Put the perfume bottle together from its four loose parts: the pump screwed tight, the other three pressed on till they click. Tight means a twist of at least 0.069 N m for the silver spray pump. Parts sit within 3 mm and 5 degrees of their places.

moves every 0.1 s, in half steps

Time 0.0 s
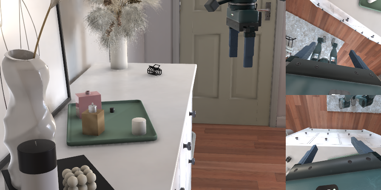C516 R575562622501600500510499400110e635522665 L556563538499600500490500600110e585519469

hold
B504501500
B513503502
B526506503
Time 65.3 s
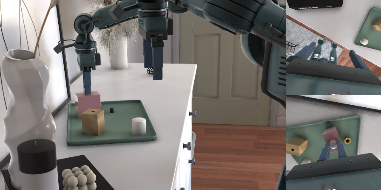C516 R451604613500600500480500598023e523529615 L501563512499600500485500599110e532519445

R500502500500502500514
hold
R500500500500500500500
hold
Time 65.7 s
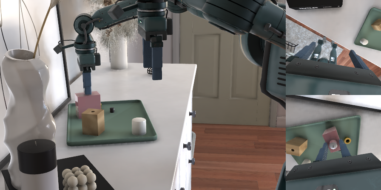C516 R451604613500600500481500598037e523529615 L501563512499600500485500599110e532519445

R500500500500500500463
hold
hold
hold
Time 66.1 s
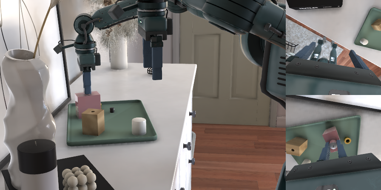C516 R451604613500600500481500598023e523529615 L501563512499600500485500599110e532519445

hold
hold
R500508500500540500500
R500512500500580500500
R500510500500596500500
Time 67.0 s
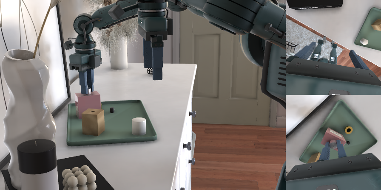C516 R451604613500600500551500586023e522528613 L501563512499600500485500599110e532519445

hold
R500504500
R500500500500500500514
hold
hold
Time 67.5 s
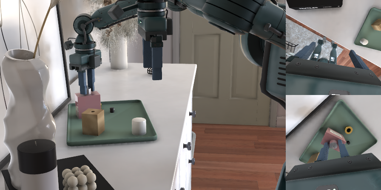C516 R451604613500600500551500586036e522527613 L501563512499600500485500599110e532519445

hold
R500500500500492500500
R500500500500452500500
R500500500499408498500
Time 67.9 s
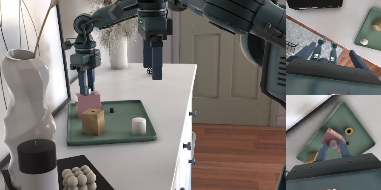C516 R451604613500600500537500593037e523528614 L501563512499600500485500599110e532519445

R500500500499388498500
R500500500499386498500
R500500500502386499500
R500498500502386499500
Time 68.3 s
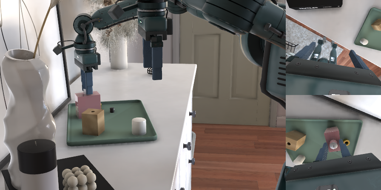C516 R451604613500600500454500589037e523530615 L501563512499600500485500599110e532519445

R500498500499384498500
R501500502499384498500e501516513
R501500502501386497500
R500500500501394497463
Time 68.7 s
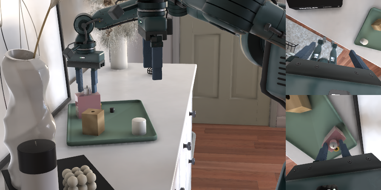C516 R451604614501600500402500521037e524532618 L501563512499600500485500599110e532519445

R499500498500434500500
R500500500
R500500500500496500500
hold
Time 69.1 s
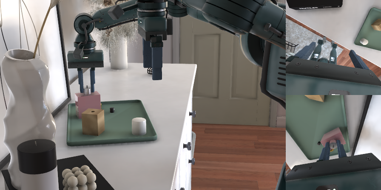C516 R451604613500600500400500491023e524533618 L501563512499600500485500599110e532519445

hold
hold
hold
R501506502500542500500
R501512502500582500500
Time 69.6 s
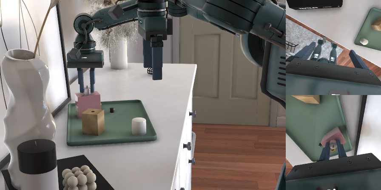C516 R451604613500600500401500513023e524532618 L501563512499600500485500599110e532519445

R501510502500594500500
R501508502499590503500e501498502
R501506502501558502500
R501506502500520500500
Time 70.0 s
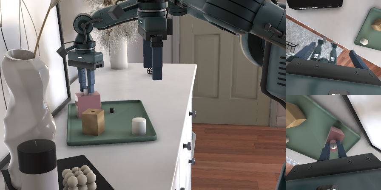C516 R451604613501600500420501560023e523531617 L501563512499600500485500599110e532519445

hold
hold
R500500500
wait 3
R500500500500500500514
hold
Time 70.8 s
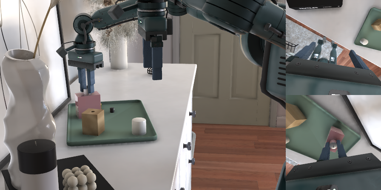C516 R451604613501600500420501560025e523531617 L501563512499600500485500599110e532519445

hold
hold
R500500500500500500463
hold
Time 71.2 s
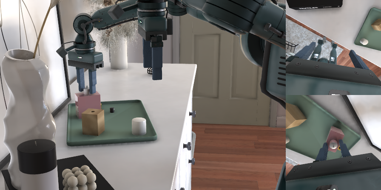C516 R451604613501600500420501560035e523531617 L501563512499600500485500599110e532519445

hold
hold
hold
hold
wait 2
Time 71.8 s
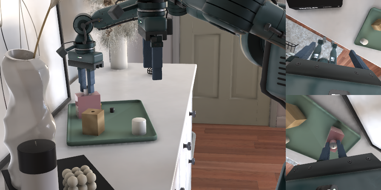C516 R451604613501600500420501560023e523531617 L501563512499600500485500599110e532519445

R500510500501538502500
R500518500501578502500
R501516502501592502500
R501514502500586500500
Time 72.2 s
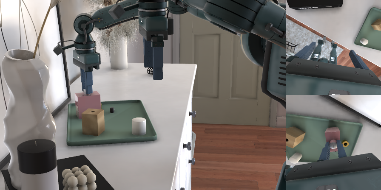C516 R451604613500600500462500593023e523530615 L501563512499600500485500599110e532519445

R501512502500554500500
hold
hold
hold
R500508500
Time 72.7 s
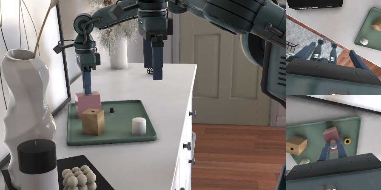C516 R451604613500600500477500597023e523529615 L501563512499600500485500599110e532519445

R500504500500500500514
R500502500
hold
hold
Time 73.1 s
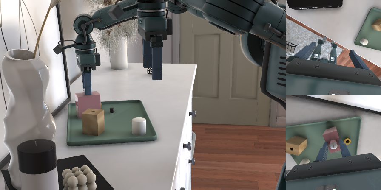C516 R451604613500600500477500597037e523529615 L501563512499600500485500599110e532519445

R502500499500494500500
R500500500499462498500
R500500500499426498500
R501500502500410500500
